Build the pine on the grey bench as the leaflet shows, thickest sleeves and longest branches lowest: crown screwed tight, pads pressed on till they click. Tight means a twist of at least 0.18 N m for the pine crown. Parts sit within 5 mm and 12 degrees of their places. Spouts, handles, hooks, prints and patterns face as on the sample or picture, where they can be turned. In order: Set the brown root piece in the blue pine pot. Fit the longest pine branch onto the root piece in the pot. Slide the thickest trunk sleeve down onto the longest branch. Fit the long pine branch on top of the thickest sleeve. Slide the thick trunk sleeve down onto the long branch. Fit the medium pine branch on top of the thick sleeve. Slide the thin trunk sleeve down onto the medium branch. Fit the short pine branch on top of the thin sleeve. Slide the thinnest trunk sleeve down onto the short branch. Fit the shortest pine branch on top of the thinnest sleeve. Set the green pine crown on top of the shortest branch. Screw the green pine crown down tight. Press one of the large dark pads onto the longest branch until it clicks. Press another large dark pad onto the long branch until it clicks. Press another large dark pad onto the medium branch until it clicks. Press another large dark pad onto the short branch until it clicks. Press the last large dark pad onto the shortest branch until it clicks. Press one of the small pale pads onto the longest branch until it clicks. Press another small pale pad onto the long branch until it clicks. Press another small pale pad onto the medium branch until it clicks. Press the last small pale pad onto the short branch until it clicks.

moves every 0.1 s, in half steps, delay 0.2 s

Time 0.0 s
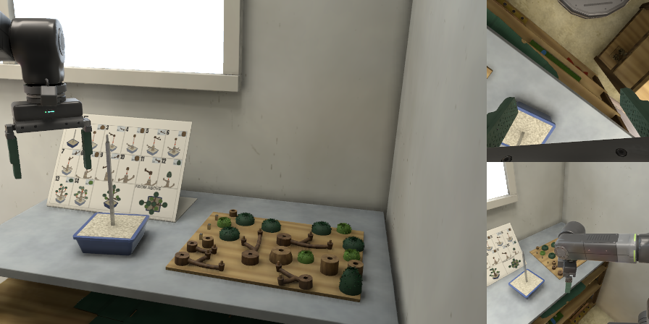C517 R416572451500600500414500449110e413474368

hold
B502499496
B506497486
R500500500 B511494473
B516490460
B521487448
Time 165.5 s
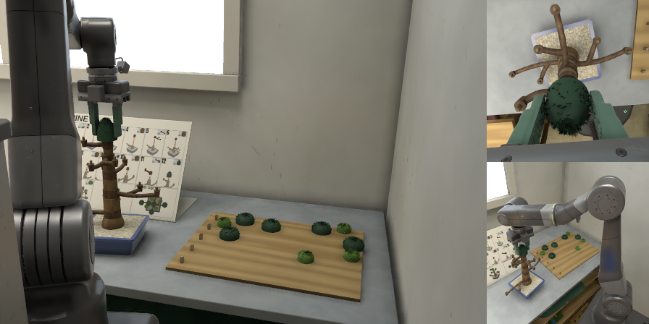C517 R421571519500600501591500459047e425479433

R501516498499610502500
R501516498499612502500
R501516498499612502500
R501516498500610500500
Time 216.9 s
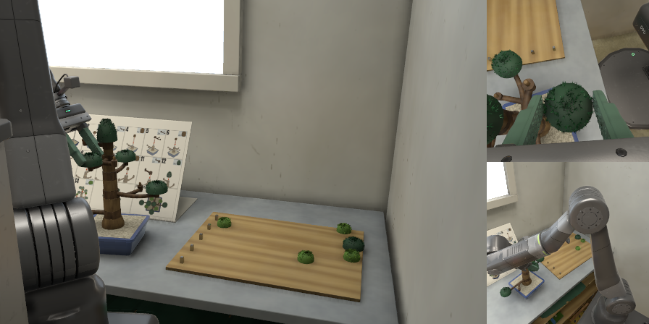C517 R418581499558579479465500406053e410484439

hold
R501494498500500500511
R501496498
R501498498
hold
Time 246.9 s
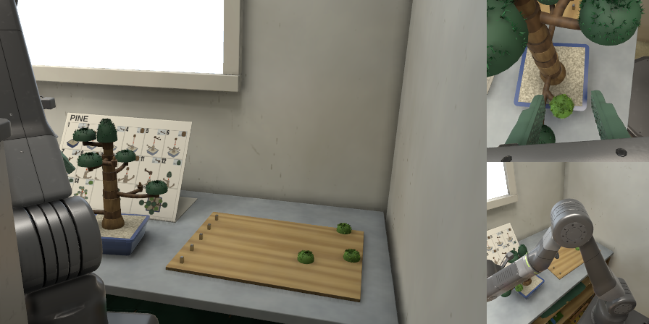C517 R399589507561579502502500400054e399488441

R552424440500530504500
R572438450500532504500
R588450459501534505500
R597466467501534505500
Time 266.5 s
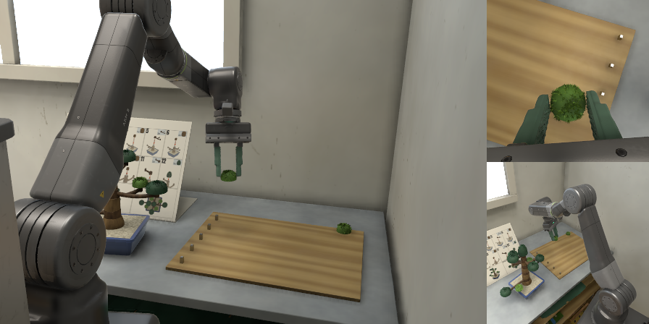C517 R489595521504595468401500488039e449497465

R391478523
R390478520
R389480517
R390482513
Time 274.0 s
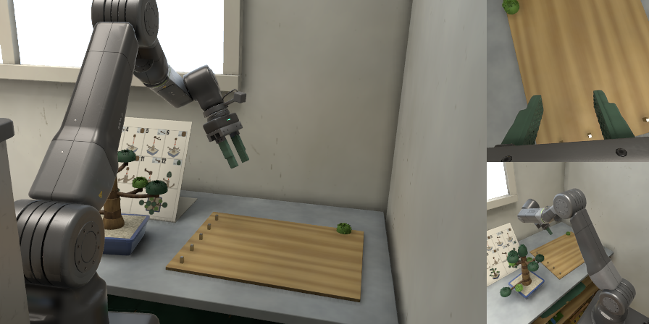C517 R507595537546586480462499408054e451504473

R602540501500462493500
R599540501501464491500
R599540501502464492500
R598540503501462494500
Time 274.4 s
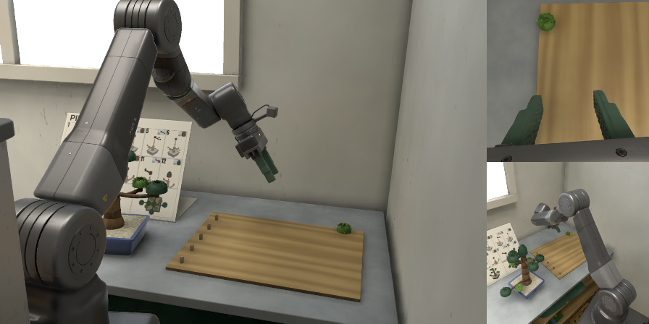C517 R529604538554584493488499401054e461508474

R598540503502462492500
R597540502502464492500
R597540502503468495500
R594538503505476496500
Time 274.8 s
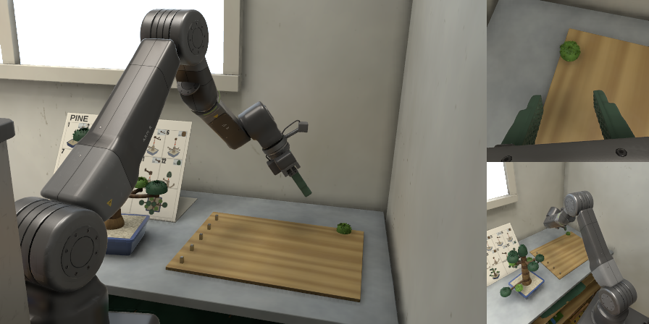C517 R551613538558581508515499401054e474514473

R585534502504484498500
R563524500502490497500
R538514499
R516506500
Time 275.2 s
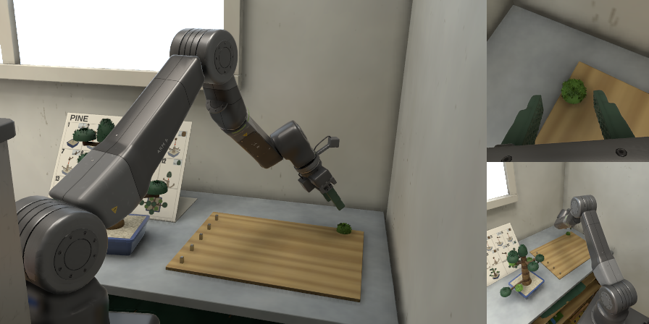C517 R571621538558579519531500405054e486523474

hold
hold
hold
hold
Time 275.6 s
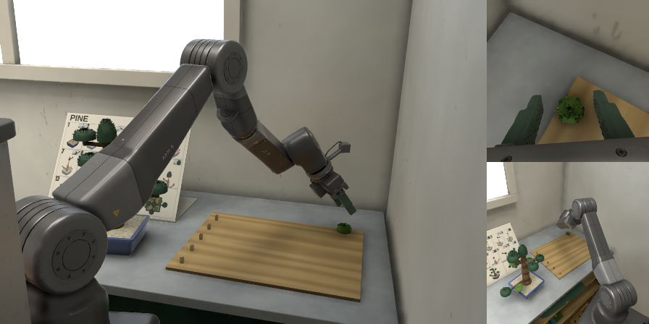C517 R574623539558579520532500405054e487524474

hold
R495496497
hold
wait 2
R502510501
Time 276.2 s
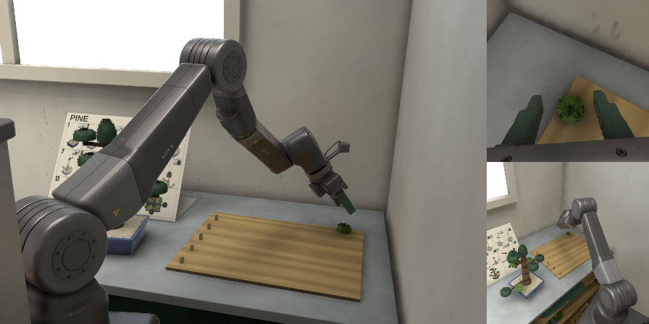C517 R574623538558579520532500405054e487524474

R506526501
R504548500
R501562498
R498554499
R498536499
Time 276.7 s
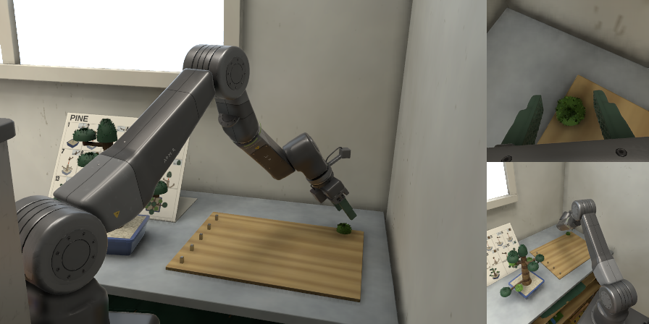C517 R575631539558579520532500405054e490530476

R498516499
hold
hold
R497498498500500500477
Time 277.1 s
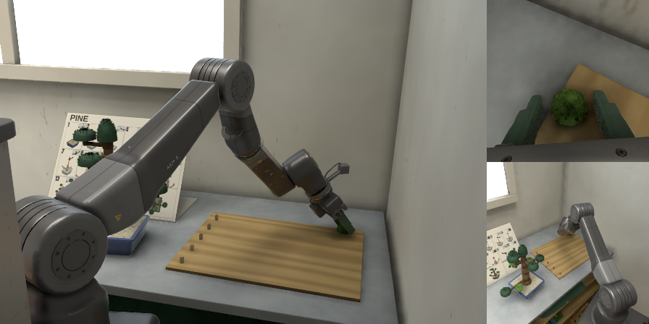C517 R575638539558579520532500405054e491534477

hold
hold
hold
hold
hold
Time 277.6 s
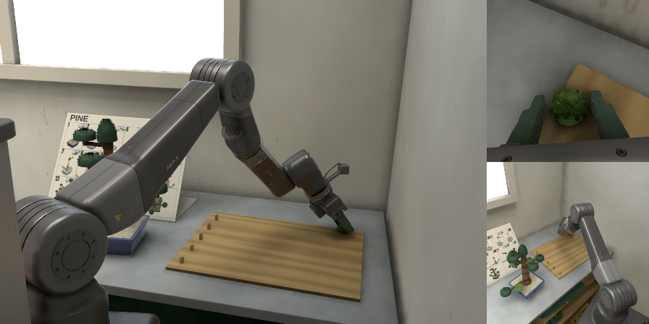C517 R575638539558579520532500405039e491534477

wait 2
R498484499500500500490
R498466499
R495444497
R487432494
R464422490
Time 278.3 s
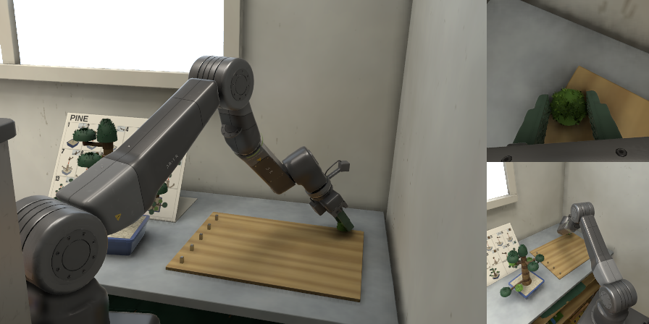C517 R575633539558579520532500405039e490530476

R439422484
R419428479
R408436478500498500500
R402446476500492500500
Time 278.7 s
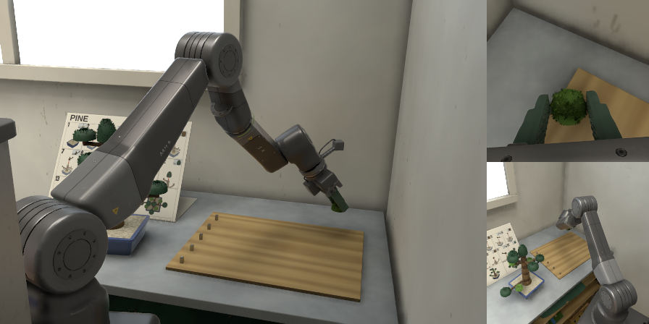C517 R566618537558579520532500405039e480515470

R399452474499484502500
R397456473499476502500
R395458472499472502500
R395460472499470502500
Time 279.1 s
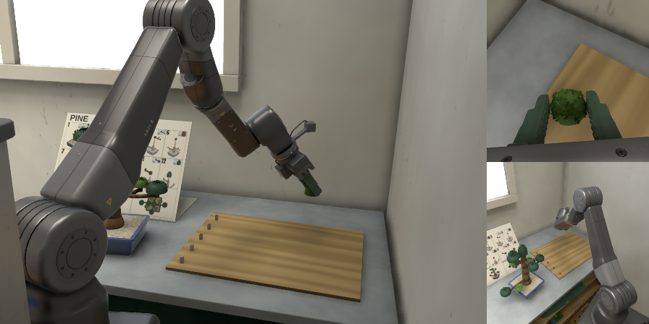C517 R545606532557579524540500408039e468499461

R394462471499470502500
R392464470498470503500
R393466468498468503500
R393466468498468503500
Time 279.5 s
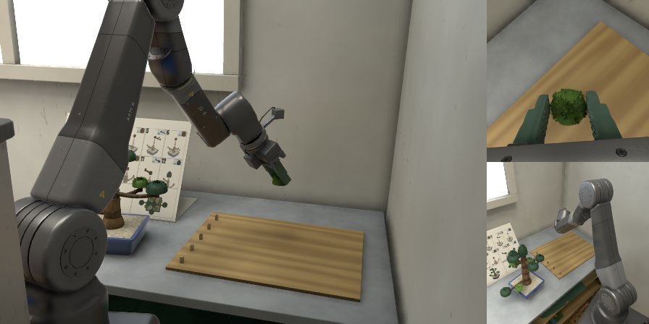C517 R523598526549579535559499419039e456488448

R393466468498470503500
R390468469499470502500
R391470467499470502500
R391470467499468502500
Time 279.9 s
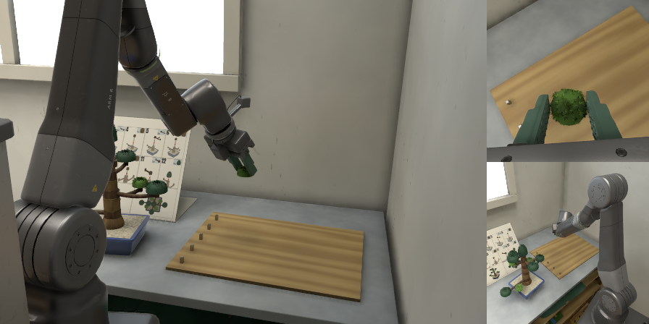C517 R500591520539581544575500434039e445479434

R391470467500468500500
R390470469502470501500
R390470469502470501500
R390470469503468499500
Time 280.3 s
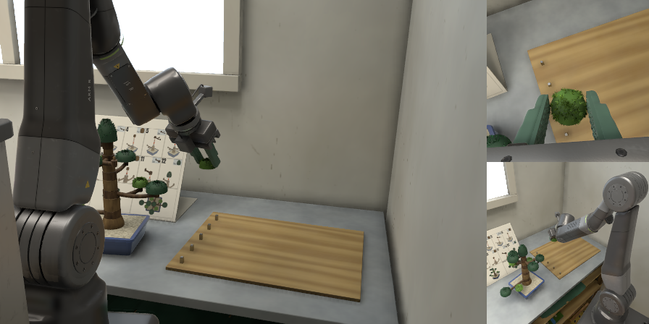C517 R477584513528581552588499453039e436475417

R390470469504470500500
R394472471504474500500
R403476472502480501500
R426482479500488500500
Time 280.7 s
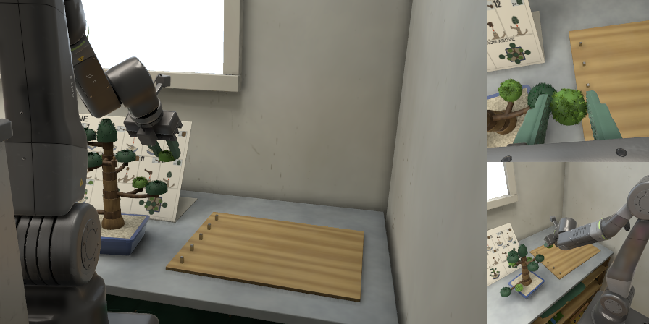C517 R454578506517579559596500473039e434473400

R451490489
R476496497499498502500
hold
hold
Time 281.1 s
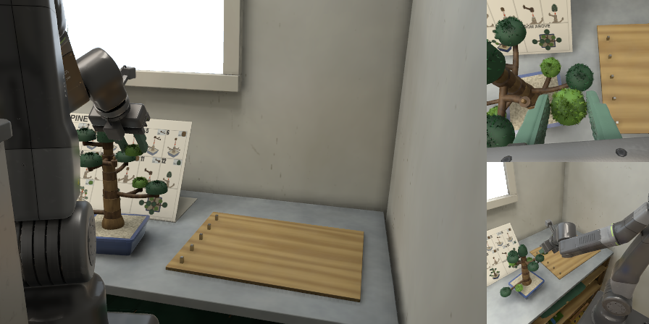C517 R440574502513579560598500480039e435473394

hold
hold
R501500503
hold
R502502501
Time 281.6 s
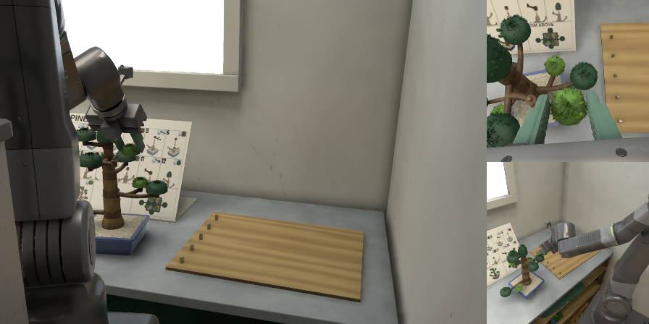C517 R440574502512579560598500480039e435473394

hold
hold
hold
R487500506
R472500516
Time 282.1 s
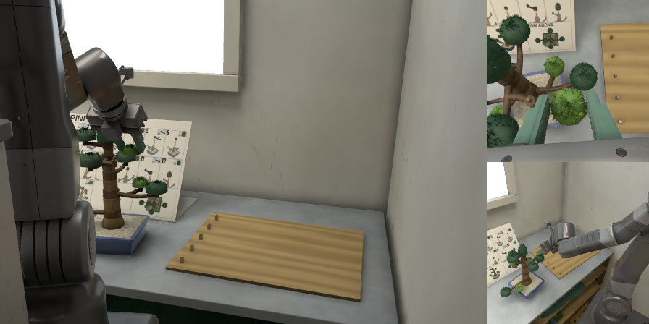C517 R440575503512579560598500480039e435473395

R452504525
R445510530
R456514523
R477518512
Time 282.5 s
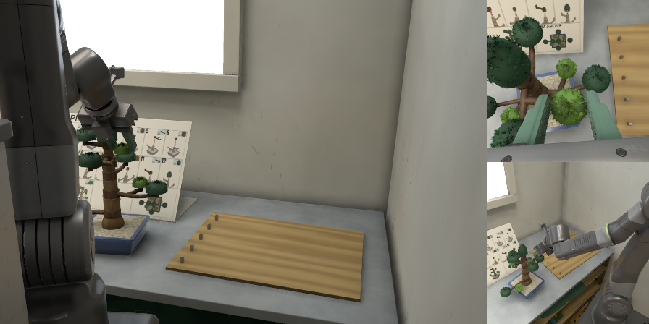C517 R431576507512579560598500480039e433473401

R492518502
R497516501
R501510498
R501504498
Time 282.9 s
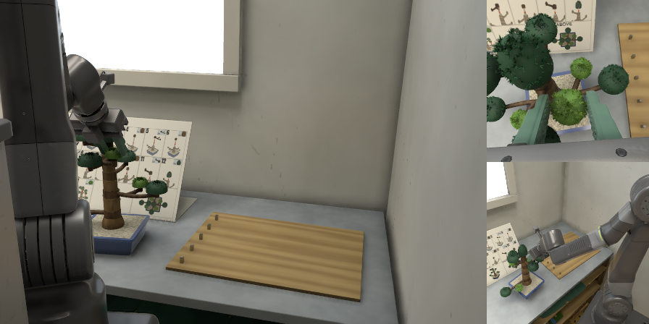C517 R428579509512579560598500480039e431473406

hold
hold
R500508500
R500516500
R500520500
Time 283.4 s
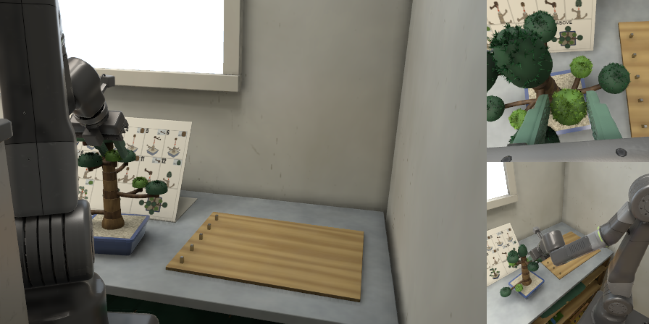C517 R428580509512579560598500480039e431473407

R501526498
hold
hold
hold
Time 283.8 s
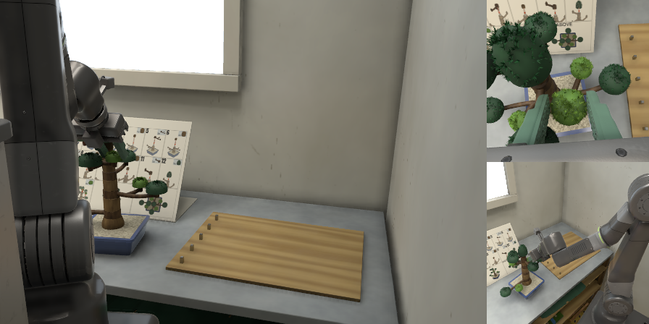C517 R428581509512578562598500480039e431473408

R500508500
R500496500
R500494500
hold
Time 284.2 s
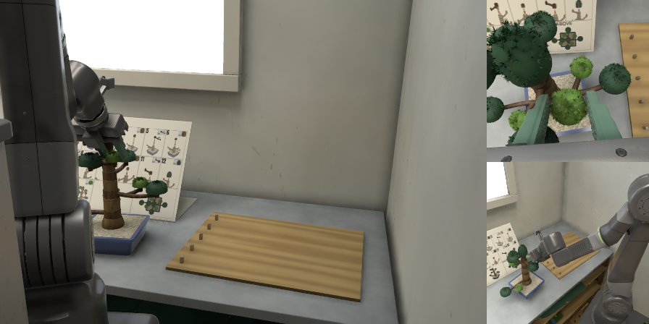C517 R428581509512579560598500480039e431474407

hold
R500496500501500498510
R500498500
hold
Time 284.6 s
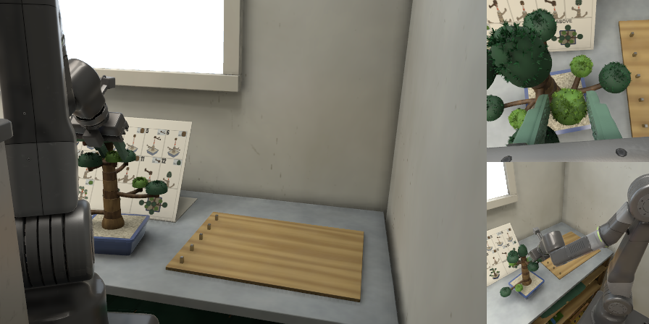C517 R428581509512579560598500480039e431474407

hold
hold
hold
hold
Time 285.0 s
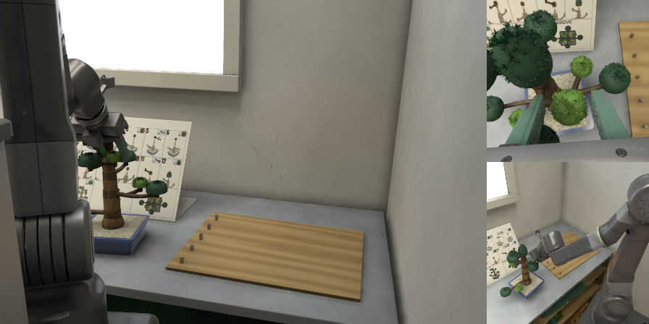C517 R428580509512579560598500480049e431473407

hold
hold
hold
R501500498
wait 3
R500488493
R499472483
R503452472
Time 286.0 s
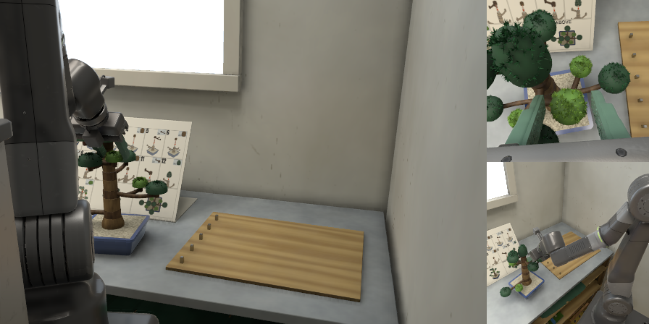C517 R428580509513579560598500480049e432473406

R513442463500500500521
R535444461
R559456463
R579472473500500500500
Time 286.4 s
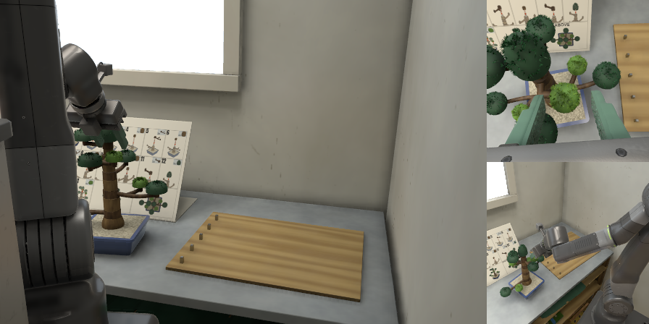C517 R430570502512579560598500480051e437474390

R583488482
R566498491
R544504496
R522504499
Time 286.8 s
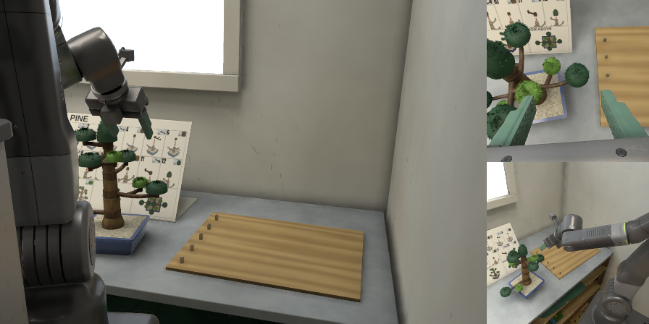C517 R446565497512579561598500481070e436475381

R507502500
hold
hold
hold
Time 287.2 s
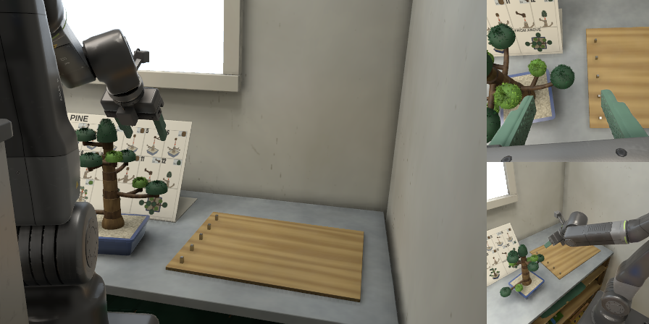C517 R450565496512579560598500480070e435475381

hold
hold
hold
hold
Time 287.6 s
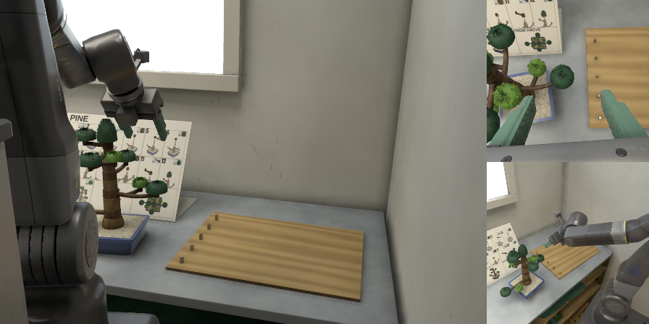C517 R450565496512579560598500480070e435475381

hold
hold
hold
hold
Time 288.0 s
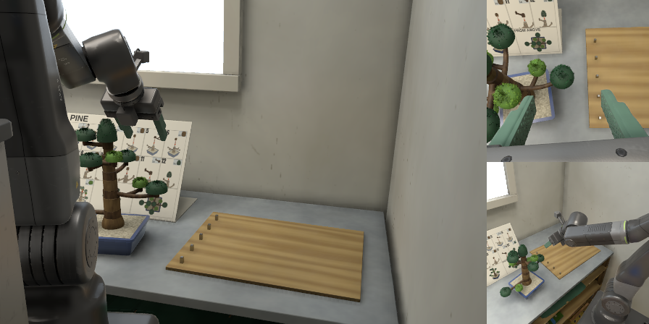C517 R450565496512579560598500480070e435475381

done
